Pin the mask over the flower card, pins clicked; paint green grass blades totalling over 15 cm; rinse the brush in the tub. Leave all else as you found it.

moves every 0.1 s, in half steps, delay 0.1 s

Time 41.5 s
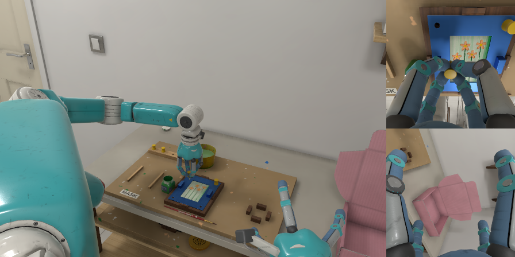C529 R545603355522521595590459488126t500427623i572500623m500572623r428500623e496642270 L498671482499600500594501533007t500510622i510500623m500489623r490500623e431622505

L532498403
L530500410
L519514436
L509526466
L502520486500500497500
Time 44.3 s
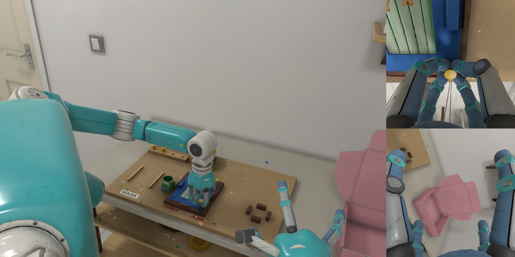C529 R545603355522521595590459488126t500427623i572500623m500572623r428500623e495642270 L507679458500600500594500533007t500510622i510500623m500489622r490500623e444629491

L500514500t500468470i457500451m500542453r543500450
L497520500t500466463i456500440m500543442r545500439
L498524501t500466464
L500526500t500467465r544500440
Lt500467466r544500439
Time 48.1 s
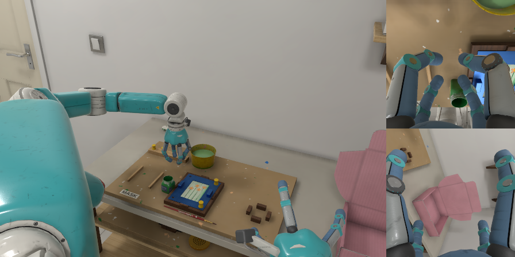C529 R545603355522521595590459488126t500427623i572500623m500572623r428500623e496642270 L484670509500600500594500534033t500523623i523500623m500477623r477500623e414618513

L457496592
L457498592
L459500591
L461504584
L472518559
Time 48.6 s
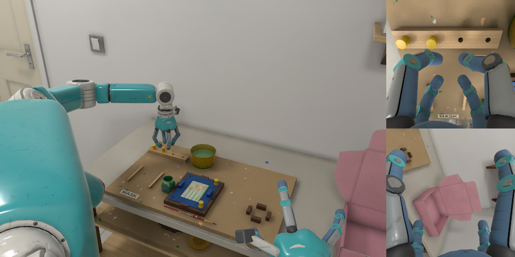C529 R545603355522521595590459488126t500427623i572500623m500572623r428500623e496642270 L472670536499600500594500534033t500523623i523500623m500477623r477500623e403612517

L484528529
L493520510
hold
hold
hold
hold
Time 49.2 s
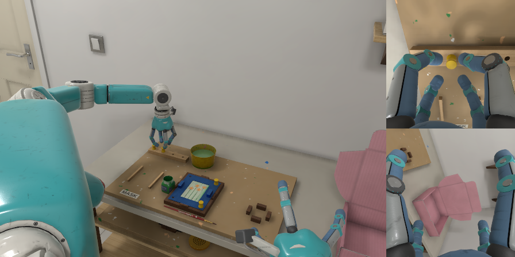C529 R545603355522521595590459488126t500427623i572500623m500572623r428500623e496642270 L470674540499600500594500534033t500523623i523500623m500477623r477500623e403613517

hold
L500498497
hold
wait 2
L500512500t500495500i495500500m500504500r505500500
L498526501
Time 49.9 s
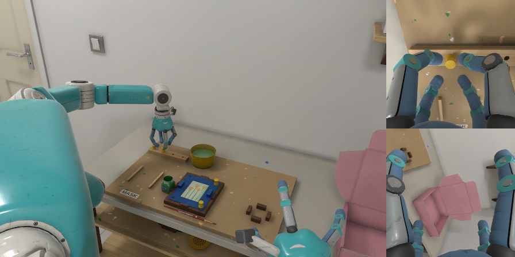C529 R545603355522521595590459488126t500427623i572500623m500572623r428500623e496642270 L470674540500600501594500534032t500523623i523500623m500477623r477500623e403613517

L497526500t500495500i495500500m500504500r506500500
L498516501t500495500i495500500m500504500r506500500
Lt500495500i495500500m500504500r506500500
L499500498t500495500i495500500m500504500r506500500
Lt500495500i495500500m500504501r506500500
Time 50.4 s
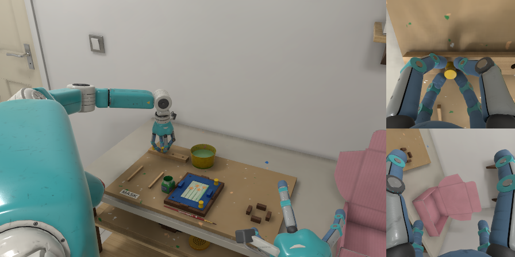C529 R545603355522521595590459488126t500427623i572500623m500572623r428500623e496642270 L470680540499600500594500534018t500514623i515500623m500483623r485500624e403616516

Lt500495500i495500500m500505500r506500499
Lt500495500i494500500m500505500r506500500
Lt500499499i499500499m500506499r501500499
L498488501t500496498i494500497m500505498r506500497
L500478500t500491494i486500492m500512493r514500491
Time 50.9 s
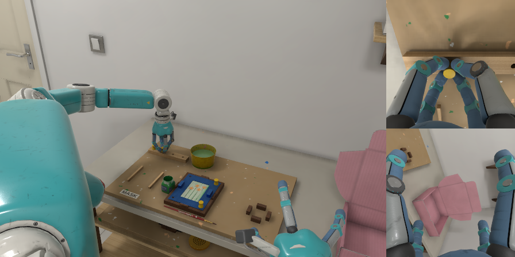C529 R545603355522521595590459488126t500427623i572500623m500572623r428500623e496642270 L470680540499600500594500534010t500510624i512500624m500487624r489500624e403616516

L500460497t500486492i480500488m500518489r520500487
L501446492500498500500t500486492i479500487m500519488r521500487
L503436468500492500500e491486504
L511438439499484498500e492488503
L515460416500478500500m500520488
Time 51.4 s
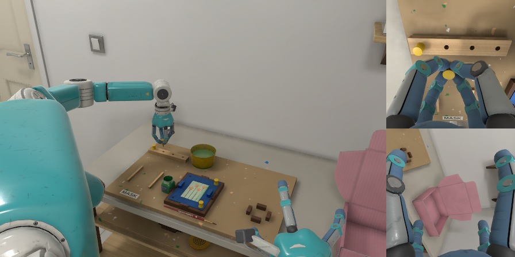C529 R545603355522521595590459488126t500427623i572500623m500572623r428500623e496642270 L471667535500600501593500537007t500508623i511500623m500487623r490500623e402612517

L518482401500476500500
L521496394500474500500
L519498396500472500500
L519498396499474498500
L519498396497474500500
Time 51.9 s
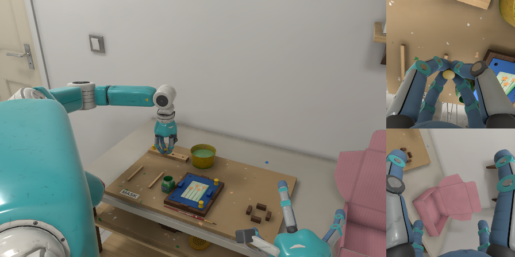C529 R545603355522521595590459488126t500427623i572500623m500572623r428500623e495642270 L476664509500600501582500558007t500508623i511500623m500487623r490500623e404614516

L521498394498474501500
L519498396500474500500
L519498396500474500500
L518502401500474500500e556514478
L515520416499478498500e546514478
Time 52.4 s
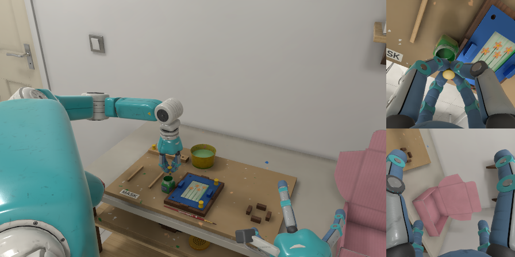C529 R545603355522521595590459488126t500427623i572500623m500572623r428500623e495642270 L482665480499600501566500576007t500508623i511500623m500487623r490500623e416621511

L510536437499482498500
L506544461
L501542482500496500500
L499526496
hold
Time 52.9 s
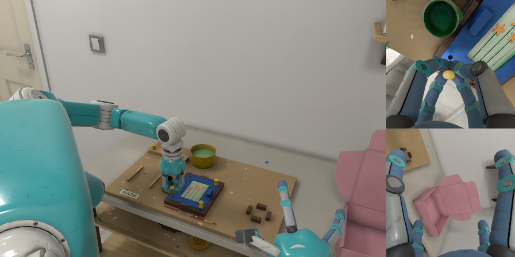C529 R545603355522521595590459488126t500427623i572500623m500572623r428500623e496642270 L484675468500600500557500582007t500508623i511500623m500487623r490500623e424627506

hold
hold
L500500500
L501504502
L501508502
L500510500
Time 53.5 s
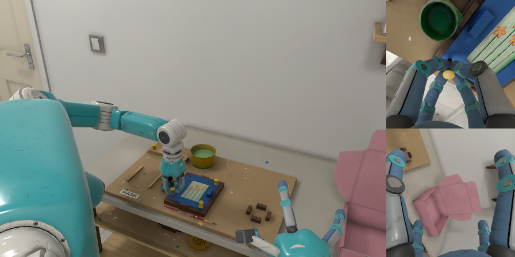C529 R545603355522521595590459488126t500427623i572500623m500572623r428500623e496642270 L484676469500600500557500582007t500508623i511500623m500487623r490500623e423628506

L499510498
L499510498
L498510501
L498510501
Lt500488493i480499488m500521487r520499488
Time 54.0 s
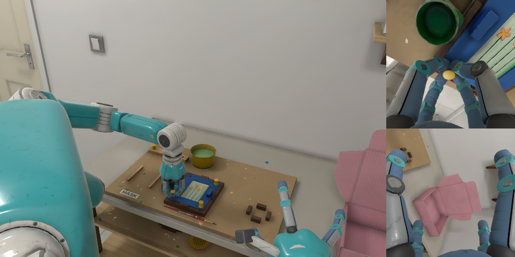C529 R545603355522521595590459488126t500427623i572500623m500572623r428500623e496642270 L484679469500600500557500582007t500508623i511500623m500488623r490500623e423629505

hold
hold
L498510501t500478485i467499474m500533473r532499474
L498514501t500468470i457500450m500543450r543500450
L497520500t500465463i456500440m500544440r544500440
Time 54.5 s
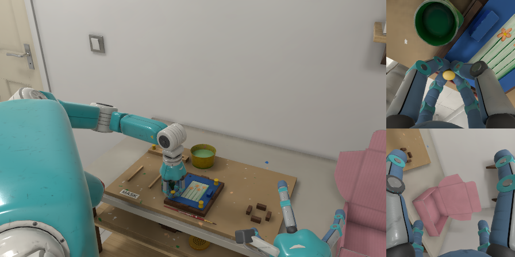C529 R545603355522521595590459488126t500427623i572500623m500572623r428500623e496642270 L484679469500600500557500582006t500507622i510500623m500488623r491500623e423629505

L497524500i456500439m500544439
L497522500t500466462m500544441r544500438
Lm500544442r544500439
L497510500i456500440
L497498500
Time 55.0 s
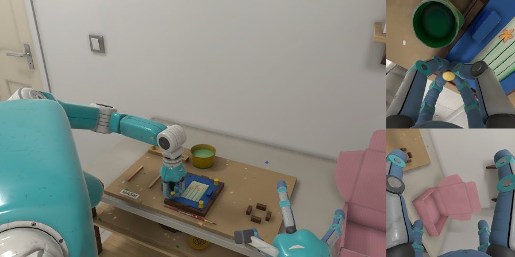C529 R545603355522521595590459488126t500427623i572500623m500572623r428500623e495642270 L484680469500600500557500582005t500507621i510500622m500488622r491500622e423630505

L497496500
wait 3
Lt500472475i460500458m500540460r540500457
Lt500489493i482500489m500518490r518500489
Lt500501500i501500500m500499500r499500500
Lt500502500i502500500m500498500r498500500
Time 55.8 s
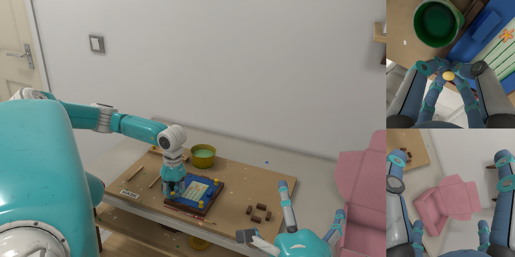C529 R545603355522521595590459488126t500427623i572500623m500572623r428500623e496642270 L484680469500600500557500582007t500508622i510500623m500487623r490500623e423630505

Lt500502500i503500500m500498500r497500500
L500498500t500503499i503500499m500497499r497500499
Lt500512500i511500500m500489500r488500500
Lt500512501m500490500
Lm500495500r492500500
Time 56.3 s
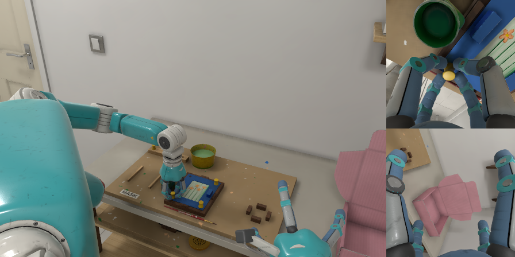C529 R545603355522521595590459488126t500427623i572500623m500572623r428500623e496642270 L484680469500600500557500582024t500517622i518500623m500480623r482500623e423629505

Lm500499500r497500500
hold
L499494498t500501500
L499490498
L498472501
L496450505
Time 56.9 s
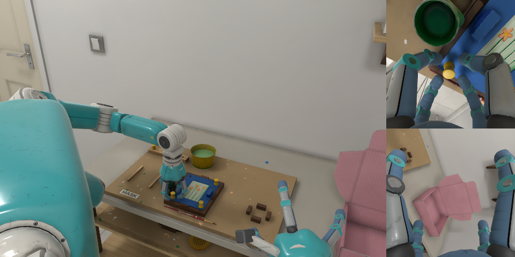C529 R545603355522521595590459488126t500427623i572500623m500572623r428500623e496642270 L484679469500600500557500582033t500523623i523500623m500477623r477500623e423629505

L493432520500504500500
L485428544500510500500
L477448570500516500500
L469476588498522501500
L468494597498524501500
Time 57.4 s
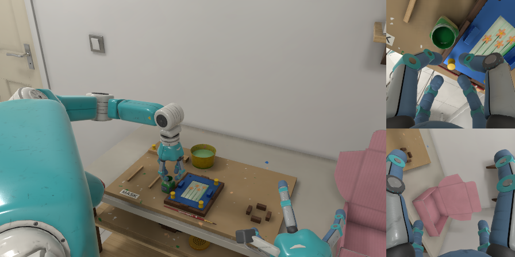C529 R545603355522521595590459488126t500427623i572500623m500572623r428500623e496642270 L482665478500600501562499578033t500523623i523500623m500477623r477500623e419620511

L469498598500524500500
L469498598500522500500
L467498600501522502500
L467498600503524500500
L466498598502524499500
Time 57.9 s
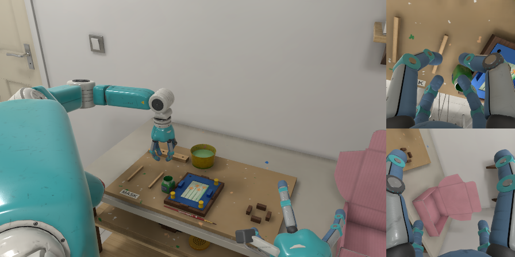C529 R545603355522521595590459488126t500427623i572500623m500572623r428500623e496642270 L473664504499600500578501563033t500523623i523500623m500477623r477500623e403611517

L466498598500524500500
L468498597500524500500
L468498597500524500500
L468502594500522500500
L472520579500518500500
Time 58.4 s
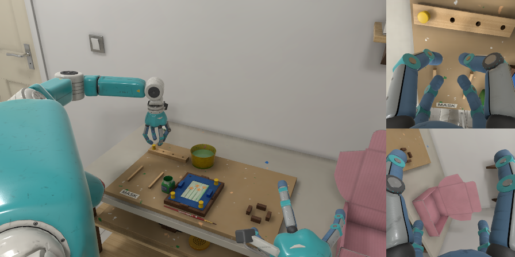C529 R545603355522521595590459488126t500427623i572500623m500572623r428500623e496642270 L465664531500600500590500544033t500523623i523500623m500477623r477500623e394605519

L479536558503516500500
L488544534503510500500
L496540515
L498524504
L497506500500500500500
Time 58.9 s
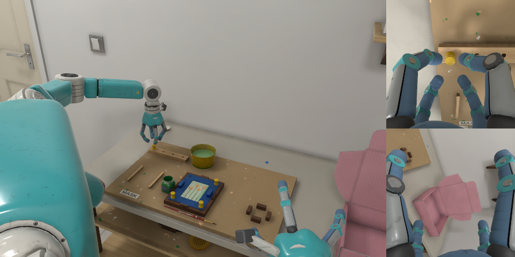C529 R545603355522521595590459488126t500427623i572500623m500572623r428500623e496642270 L460673545500600500594500534033t500523623i523500623m500477623r477500623e394608518

hold
hold
L499514498t500497500i496500500m500503500r503500500
L499528498t500496500m500504500r504500500
L499528498t500496500i495500500r504500500
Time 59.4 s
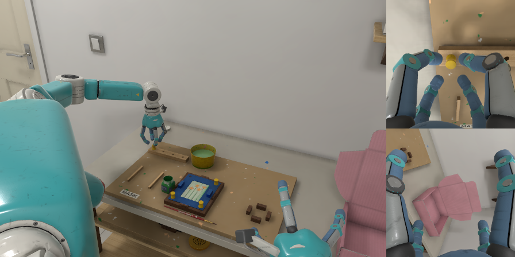C529 R545603355522521595590459488126t500427623i572500623m500572623r428500623e496642270 L460675545500600500594500534032t500523623i523500623m500477623r478500623e394609518

L502516499t500496500i495500500m500504500r504500500
L502508499t500496500i495500500m500504500r504500500
L500500500t500496500i495500500m500504500r505500500
Lt500496500i495500500m500504500r505500500
Lt500496500i495500500m500504500r505500500
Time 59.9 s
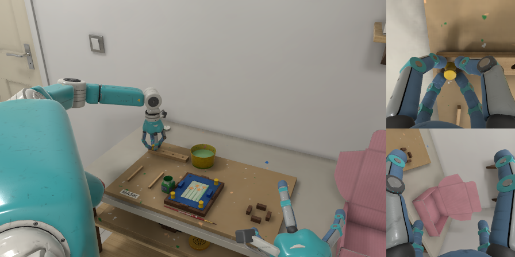C529 R545603355522521595590459488126t500427623i572500623m500572623r428500623e496642270 L460680545500600500594500534020t500516623i516500623m500483623r484500623e395612518

Lt500496500i495500500m500504500r505500500
Lt500496500i495500500m500504500r505500500
L499488498t500496500i499500499m500505500r500500499
L499478498t500498500i497500499m500501500r502500499
L504462495t500496497i490500495m500508496r510500495
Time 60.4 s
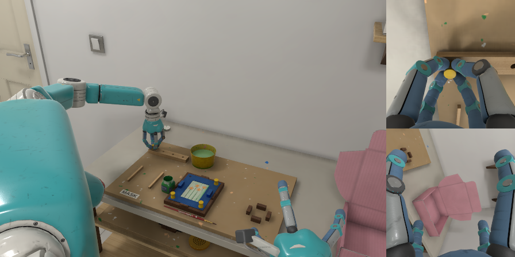C529 R545603355522521595590459488126t500427623i572500623m500572623r428500623e496642270 L460678545500600500594500534010t500511624i512500624m500487624r487500624e395611518

L512454483t500491494i483500491m500515491r518500491
L533460458t500487492i479500486m500520487r521500487
L551476434t500488493i479500487m500519488r520500488
L563488420
L566494418
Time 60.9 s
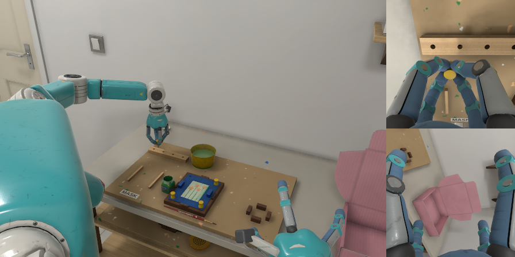C529 R545603355522521595590459488126t500427623i572500623m500572623r428500623e496642270 L467670536500600501594500534007t500509622i510500623m500488623r489500623e398609518

L566496418
L565498416
L565498416
L565498416
L564498419
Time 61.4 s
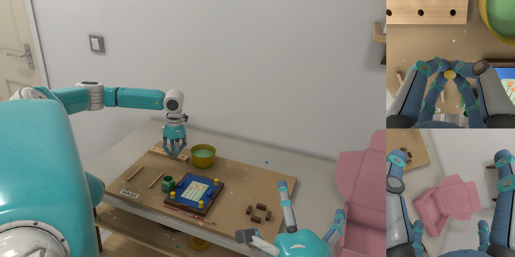C529 R545603355522521595590459488126t500427623i572500623m500572623r428500623e496642270 L485670514499600500594501534007t500509622i510500623m500488623r489500623e413614515

L559502425e562524469
L540516447
L521528472
L507520490
hold
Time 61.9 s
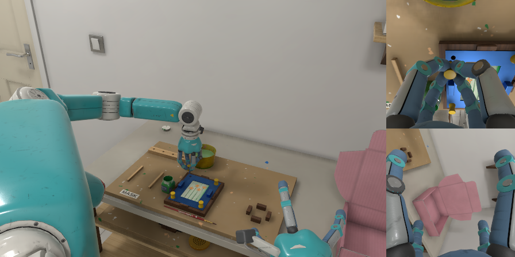C529 R545603355522521595590459488126t500427623i572500623m500572623r428500623e496642270 L498674498499600500594501534007t500509622i510500623m500488623r489500623e427620508

hold
hold
hold
L501500502
L504502502
L503506500
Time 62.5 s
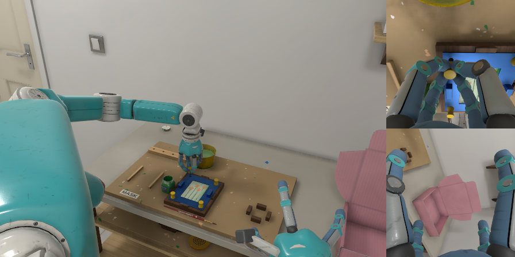C529 R545603355522521595590459488126t500427623i572500623m500572623r428500623e496642270 L498676498499600500594501534007t500509622i510500623m500488623r489500623e427620507

L500508500
L497510500
L497512500
L497514500500502500500
L497518500
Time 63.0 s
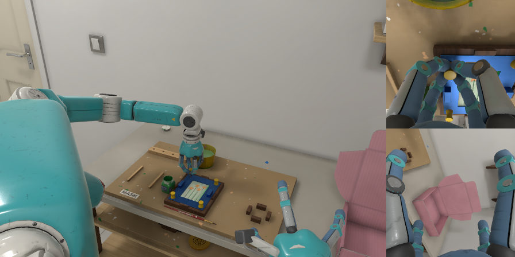C529 R545603355522521595590459488126t500427623i572500623m500572623r428500623e496642270 L499677498500600500594500534007t500509622i510500623m500489622r489500623e428621507

hold
hold
hold
L496510501
L496502501
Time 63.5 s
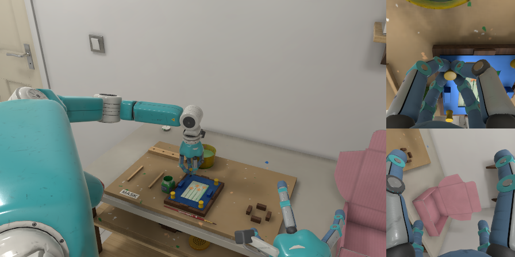C529 R545603355522521595590459488126t500427623i572500623m500572623r428500623e495642270 L499677498500600500594499533007t500509622i510500623m500488622r489500623e428621507

L497502502
L500504503
L497504502
L494504502
L493504500
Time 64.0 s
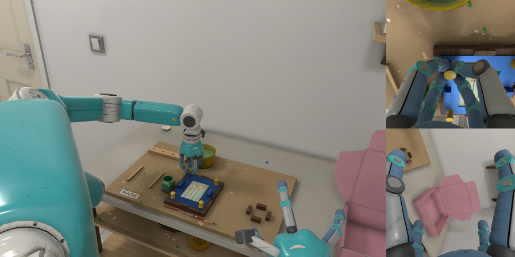C529 R545603355522521595590459488126t500427623i572500623m500572623r428500623e496642270 L499677498500600500594500533007t500509622i510500623m500488622r489500623e428621507

L493504498
L495504496
L498504497
L500504497
L502504499
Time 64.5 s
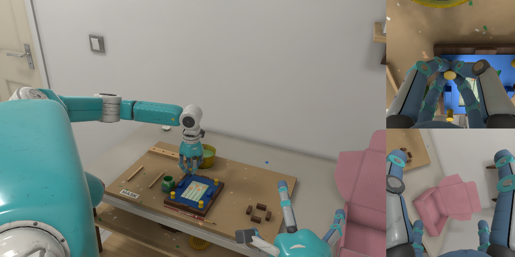C529 R545603355522521595590459488126t500427623i572500623m500572623r428500623e496642270 L499677498500600500594500533007t500509622i510500623m500488622r489500623e428621507

L498506501
L496508501
L496512501
L496518501
hold
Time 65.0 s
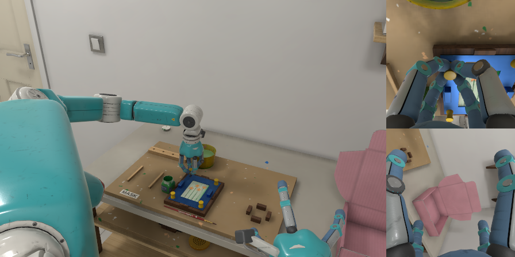C529 R545603355522521595590459488126t500427623i572500623m500572623r428500623e496642270 L499677498500600500594499533007t500509622i510500623m500488622r489500623e428621507

hold
hold
L496508501
L496498501
L498492501
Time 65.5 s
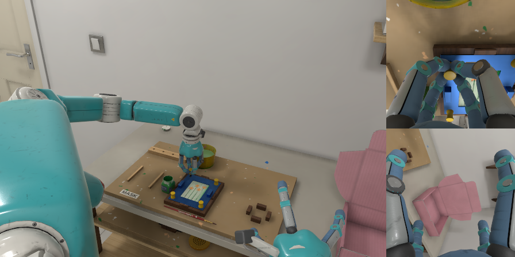C529 R545603355522521595590459488126t500427623i572500623m500572623r428500623e496642270 L499677498500600500594500533007t500509622i510500623m500488622r489500623e428621507

L497486500
L497482500
L499482498
hold
hold
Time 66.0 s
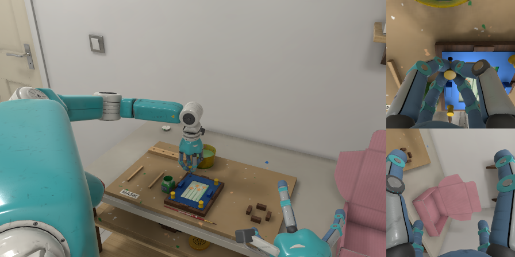C529 R545603355522521595590459488126t500427623i572500623m500572623r428500623e496642270 L499674498500600500594500533007t500509622i510500623m500488622r489500623e428619508

hold
hold
hold
L498498501
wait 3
L497504500
L498510501
L500512500
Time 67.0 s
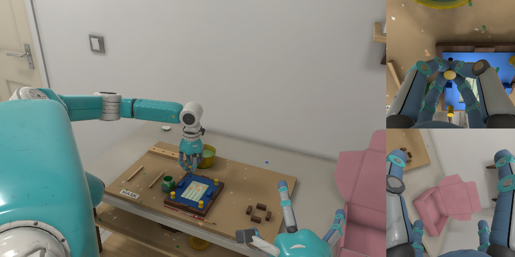C529 R545603355522521595590459488126t500427623i572500623m500572623r428500623e496642270 L498675498500600500594500533007t500509622i510500623m500488622r489500623e428619508

L499510498
L499510498
L499510498
L499514498
L497516500
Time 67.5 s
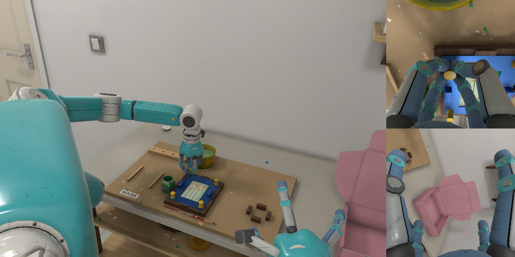C529 R545603355522521595590459488126t500427623i572500623m500572623r428500623e496642270 L499677498500600500594500533007t500509622i510500623m500488622r489500623e428621507

L497516500
hold
L497516500
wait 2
L497508500
L497502500
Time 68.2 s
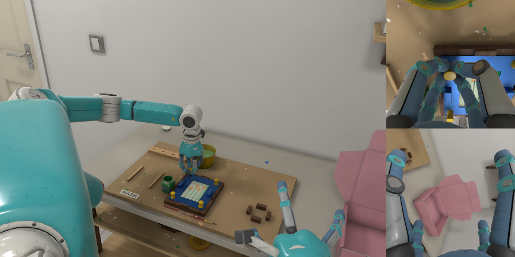C529 R545603355522521595590459488126t500427623i572500623m500572623r428500623e496642270 L499677498500600500594500533007t500509622i510500623m500488622r489500623e428621507

L498502501
L501502502
L498502501
L496502501
L494502499
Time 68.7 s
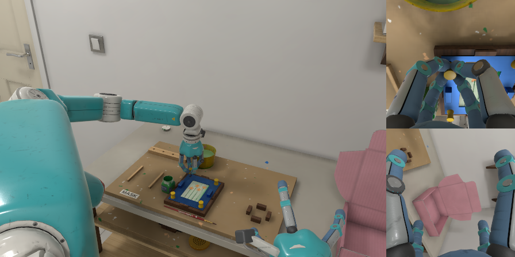C529 R545603355522521595590459488126t500427623i572500623m500572623r428500623e496642270 L499677499500600500594500533007t500509622i510500623m500488622r489500623e428620507

L495502496
L496502495
L499502496
L500502497
L502502499
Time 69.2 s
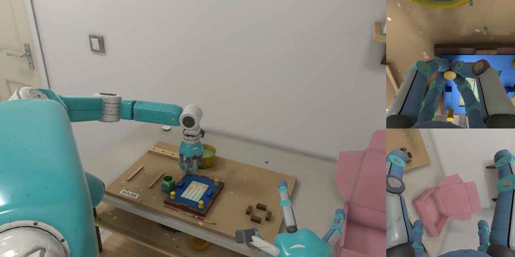C529 R545603355522521595590459488126t500427623i572500623m500572623r428500623e496642270 L499677498500600500594500534007t500509622i510500623m500488622r489500623e428620507

L500504500
L497506500
L496512501
L497516500
L497516500
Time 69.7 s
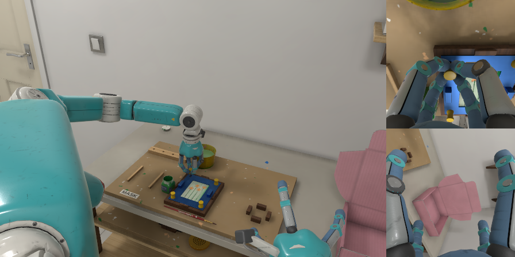C529 R545603355522521595590459488126t500427623i572500623m500572623r428500623e496642270 L499677498500600500594500533007t500509622i510500623m500488622r489500623e428620507

hold
hold
L497506500
L497498500
L498492501
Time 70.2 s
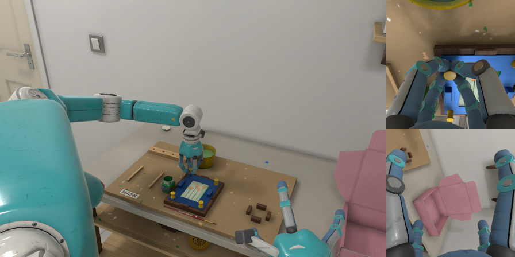C529 R545603355522521595590459488126t500427623i572500623m500572623r428500623e496642270 L499677498500600500594500533007t500509622i510500623m500488622r489500623e428620507

L497486500
L499482498
L499482498
L500488500t500490494i479499487r520499488
hold
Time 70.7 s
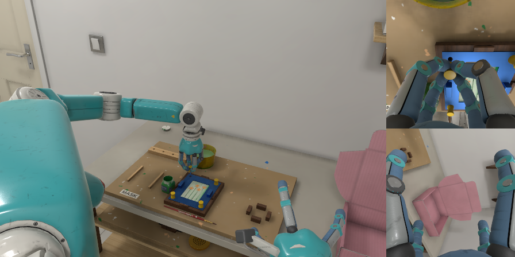C529 R545603355522521595590459488126t500427623i572500623m500572623r428500623e496642270 L499674498500600500594500533007t500509622i510500623m500488622r489500623e428619508

hold
hold
L498504501
L498510501
L497514500
L499512498
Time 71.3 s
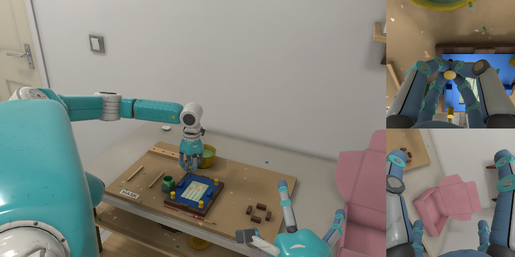C529 R545603355522521595590459488126t500427623i572500623m500572623r428500623e496642270 L499675499500600500594500533007t500509622i510500623m500488622r489500623e428619508

L499510498
L499510498
L499514498
L497516500
L497516500
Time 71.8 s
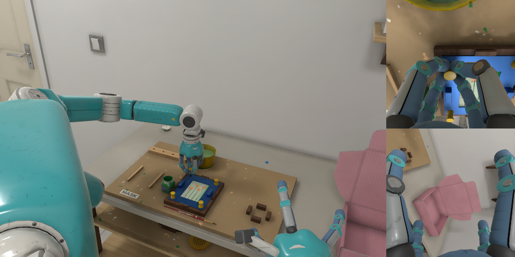C529 R545603355522521595590459488126t500427623i572500623m500572623r428500623e496642270 L499677498500600500594500533007t500509622i510500623m500488622r489500623e428620507

hold
hold
L497508500
L497502500
L501502502i479499487r519499489
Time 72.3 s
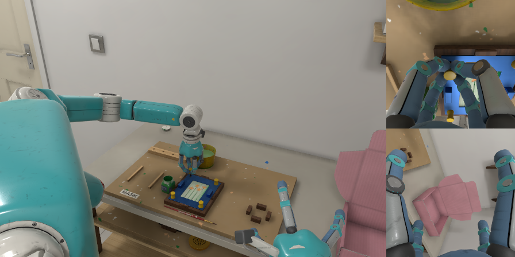C529 R545603355522521595590459488126t500427623i572500623m500572623r428500623e496642270 L499677498500600500594500533007t500509622i510500623m500488622r489500623e428620507

L501502502i479499486r520499488
L498502501i479499486r520499488
L494502502i479499486r520499488
L493502500i479499486r520499488
L495502496i479499486r520499488
